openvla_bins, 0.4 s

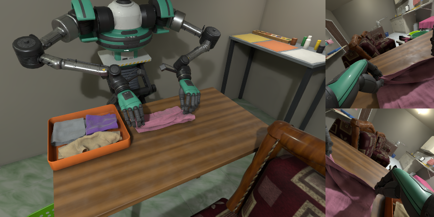R -87 56 777, 23 90 38, 44 25 -86, 0, tips 14 42 126, 22 49 125, 4 50 126, -13 47 122, -27 49 110. L 93 10 852, -13 96 23, -44 -27 86, 0, tips 16 -44 122, 21 -57 125, 4 -57 125, -13 -53 122, -28 -55 109. Base. Camera 541, 1 -83 -56

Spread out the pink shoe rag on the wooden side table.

117 118 148 114 132 121 0 128 128 128 128 128 128 128 128 128 128 128 128 128 128 128 117 118 148 113 132 122 0 128 128 128 128 128 128 128 128 128 128 128 128 128 128 128 128 128 128
